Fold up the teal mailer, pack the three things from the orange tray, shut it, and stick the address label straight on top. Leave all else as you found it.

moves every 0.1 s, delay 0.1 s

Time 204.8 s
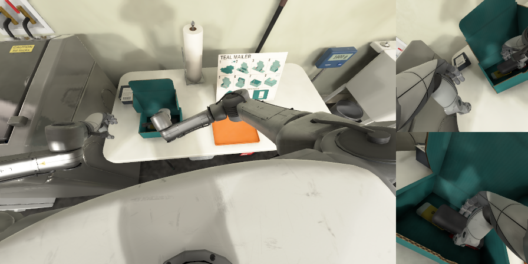C564 R448680353492600502491497600055t512512634i525583635m506583636r489583631e540605327 L399641320499600507518507402059t512487634i525412635m507411635r489411631e346552238 E487564

Rt500499500i500501500m500501500r500501500
Rt500498500i500503500m500503500r500503500
Rt499494500i500508500m500508500r500508500
Rt499493500i500510500m500510500r500511500
Rt499492500i500511500m500511500r500512500
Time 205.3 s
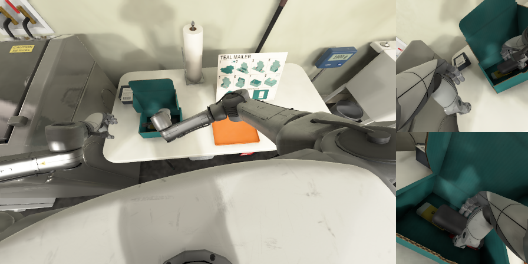C564 R448680353492600502491497600068t511507634i525591636m506591636r489591632e540605327 L399641320499600507518507402059t512487634i525412635m507411635r489411631e346552238 E487564

Rt499491500i500511500m500511500r500511500
Rt498490500i500511500m500511500r500510500
Rt498490500i500510500m500511500r500510500
Rt499492499i500510499m500511499r500510500
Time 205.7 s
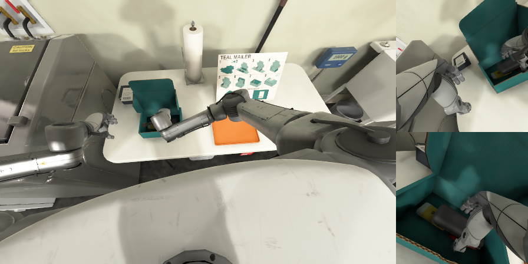C564 R448680353492600502491497600091t510496634i525603636m507603636r489604632e540605327 L399641320499600507518507402059t512487634i525412635m507411635r489411631e346552238 E487564

Rr500508500
Ri500504500m500504500
hold
Rm500502500
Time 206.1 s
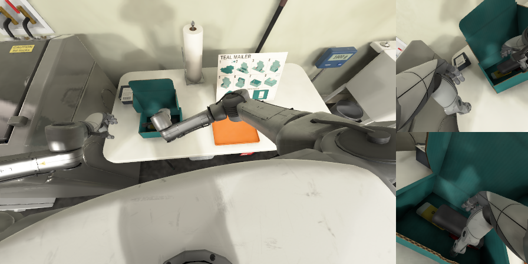C564 R448680353492600502491497600104t509490633i525612635m507612636r489613632e540605327 L399640320499600507518507402059t512487634i525412635m507411635r489411631e346552238 E487564

hold
hold
R501498500m500502499 L502499500
R501490500 L505502504499499498500
R501481500 L509507510498499495500
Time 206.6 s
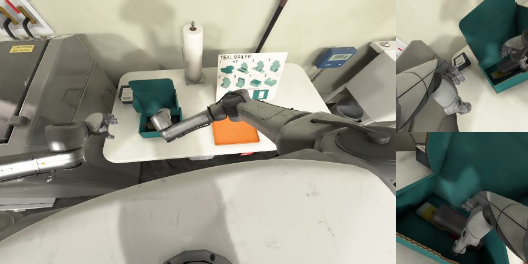C564 R448680353492600502491497600104t509490633i525611635m507612635r489613632e540605327 L399641320499600507518507402059t512487634i525412635m507411635r489411631e346552238 E487564

R501468499m500502500e503486511 L516514519497498491500
R501458497e503482514 L522519526497497488500
R501451491m499500500e502481514 L523523530497497488500
R501450484m500499500e500483511 L519524530497497490500
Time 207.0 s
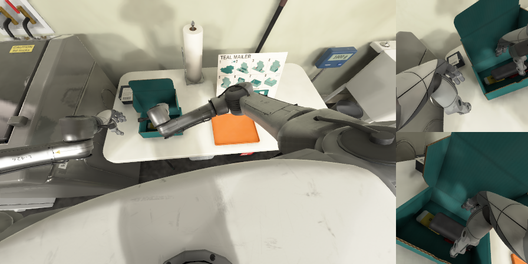C564 R448666352492600502492497600104t509490633i525611635m507614635r489613632e542600331 L407648328513599502522499402059t512487634i525412635m507411635r489411631e348557245 E487564

R500448478e497485509 L513525528498498493500
R500448475e494485508 L509526525
R498447478500500500500e490484508 L506526522
R495447485500500501500e488480509 L504524518
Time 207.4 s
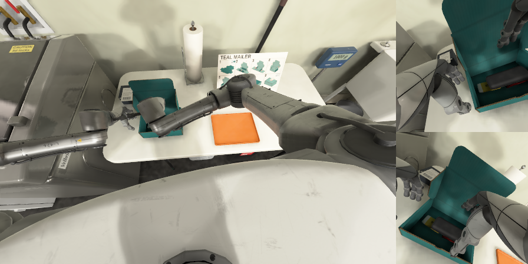C564 R447642343491600503492497600104t509490633i525611635m507613635r489613632e541592336 L412660341521598499524494403059t512487634i525412635m507411635r489411631e354569258 E487564

R491448500501500502500 L502519511
R487450514503499503500 L502513505
R484454525504499505500 L502510501
R483458531504499506500e494474510 L502509499
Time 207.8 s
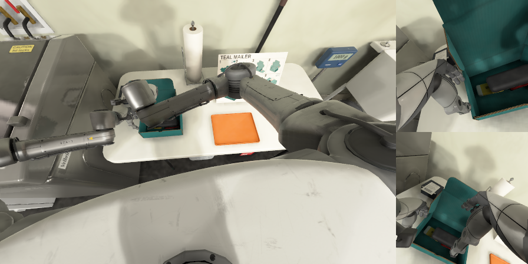C564 R442622348486599506491493599104t509490633i525610635m507613635r489613632e537583340 L412667345521598500524495403059t512487634i525412635m507411635r489411631e356575261 E487564

R483461534504499506500e496473510 L502507499
R484464537504499505500 L502507498
R487472542503500504500
R491481547502500503500
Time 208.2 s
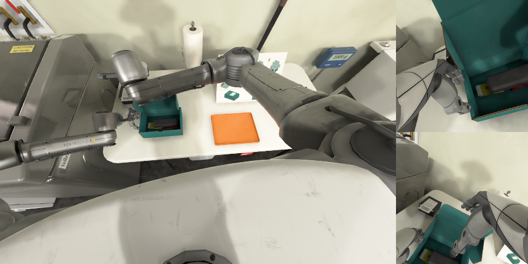C564 R434607364480597510491488599104t509490633i525610635m507613635r489613632e535573344 L412668345521598502524497403058t512487634i525413635m507411635r489411631e356577260 E487564

R494490551e500486504
R497495552e498488503 Li500498501
R498498548e496490502
R498503541e495495500
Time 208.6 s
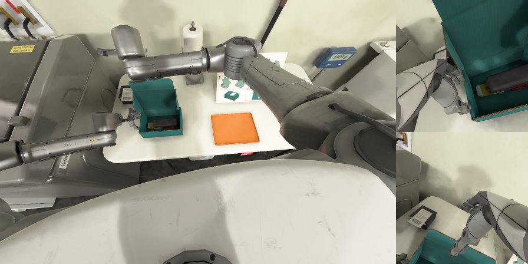C564 R432605384479597511491487599104t509490633i525611635m507613635r489613632e534568345 L412668345521598502524497403059t512487634i525413635m507411635r489411631e356577260 E487564

R499513527e496503498 Li501497501
R501523512 Li501496501
R502526502 Lt500499500
R502522499
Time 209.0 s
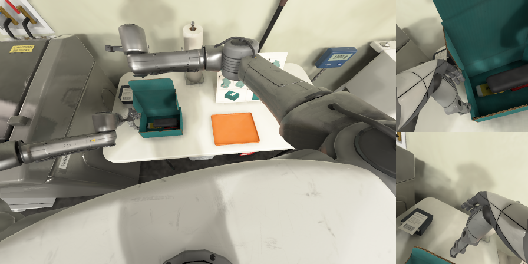C564 R431612392479597511491487599104t509490633i525610635m507613635r489613632e533571344 L412668345521598502524497403058t512487634i525413635m507411635r489411631e356577260 E487564

R502513499
R501505499 Li500495501
hold
hold
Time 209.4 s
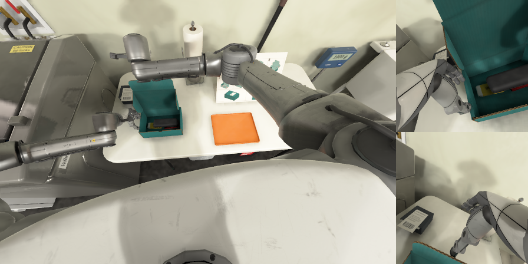C564 R431615391478597511491486599104t509490633i525610635m507613635r489613632e533573343 L412668345521598502524497403058t513487634i525413636m507411635r489411631e356577260 E487564

Li501494500
hold
R501500501
hold
Li500494500
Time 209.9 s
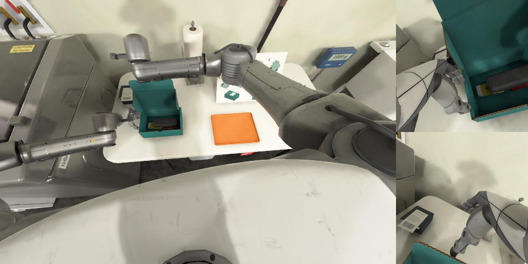C564 R431616392478597511491486599104t509490633i525610635m507613635r489613632e533573343 L412668345521598502524497403058t513486634i525413635m507411635r489411631e356577260 E487564

hold
Li500493501
Lt500501500
R502500496
R503500489
R503501480 Li501493500
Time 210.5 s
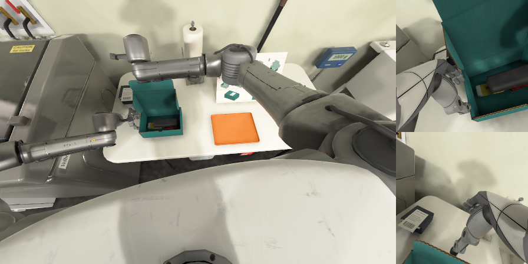C564 R432616390478597512491486599104t509490633i525610635m507613635r489613632e534574343 L412668345521598502524497403059t512487634i524413636m507411635r489411631e356577260 E487564

R504501471e505506499
R504503465e505506499 Li501492500
R504505463499499500500t500499500e504508498
R504508464e502510497
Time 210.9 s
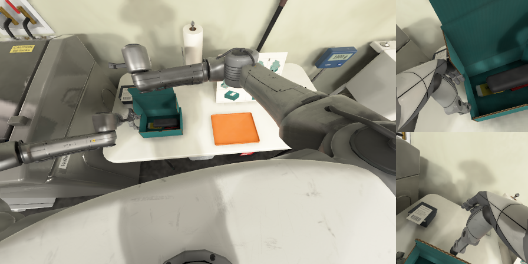C564 R433617376478597512491486599104t509492634i525610635m507613635r489613632e536577343 L412668345521598502524497403059t512487634i525412635m507411635r489411631e356577260 E487564

R503512465498499500500 Lt500499500
R503515465497499499500t500497499
R503516466497500499500t500496498
R503518468497500499500e498514493 Li501492501
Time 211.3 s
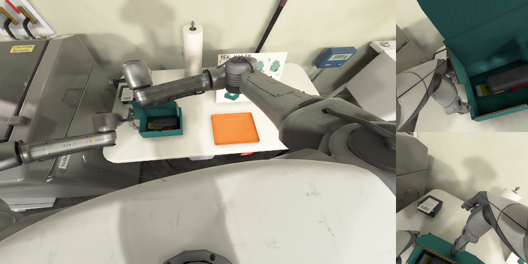C564 R434622362478597509490489599104t509491633i525610635m507613635r489613632e537583340 L412668345521598502524497403059t512487634i525412635m507411635r489411631e356577260 E487564

R503521470t499496499e499514493
R503523472498499500500e499516492
R504526473497499500500e500518491
R503527475e499518490 Li501491500
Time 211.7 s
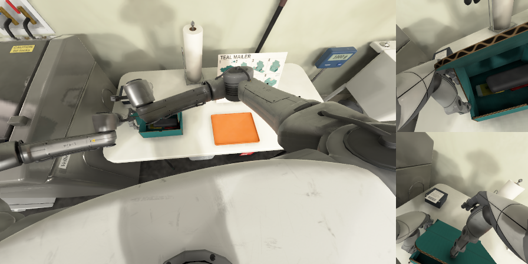C564 R435632350478597506489492599104t509490633i525610635m507613635r489613632e537590337 L412668345521598502524497403058t513486634i525412636m507411635r489411631e356577260 E487564

R503529476e498518489
R503530478499500499500 L500503500
R503531480 L496497502
R502532483500500500500 L493491508496502500500
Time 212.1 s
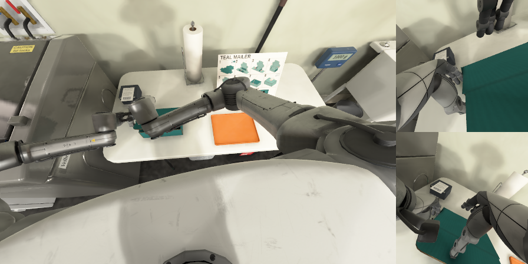C564 R436643342479598504489493599104t509489633i525610635m507613635r489613632e536596334 L412668345521598502524497403060t513486634i525409636m507411635r489411631e356577260 E487564

R503533484502500501500e500517488 L492486515495506499500i499500500
R503530486503500501500e499514489 L495487521493511498500i499506500
R503524489t500501500e498511491 L499494524491514498500i499507500
R502515494501501500500 L502498526490515498500t500501500i500505500
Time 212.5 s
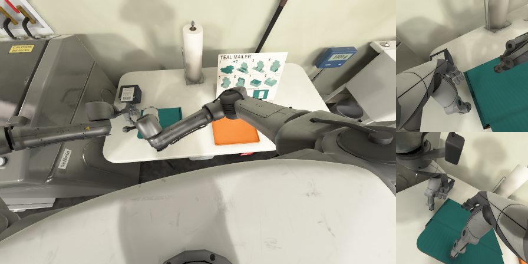C564 R437657335479597507489491599104t509489633i525610635m507613635r489613632e537604327 L410664353523597489510486401059t513486634i525409636m507411635r489411631e358565271 E487564

R502506498 L502500526490516498500e531457560
L504500523491515497500e542452565
L501499521494511499500e548456560
L497499521496508502500e539480542
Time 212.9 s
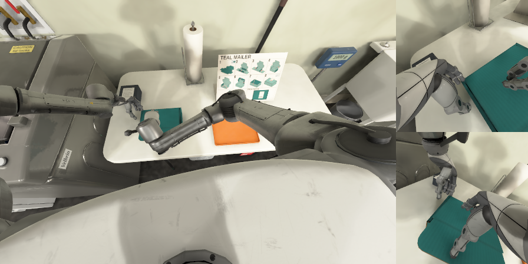C564 R437659334479597507490490599104t509489632i525610635m507613635r489613632e536605326 L410666362523593472489474404059t512487634i525411636m507411635r489411631e373548294 E487564

L503502514496507501500e523503521
Rt500498499 L515510502496505499500e513518511
Rt500497498 L517515497e512516509
Rt499496498 L512513496499501500500e510511507
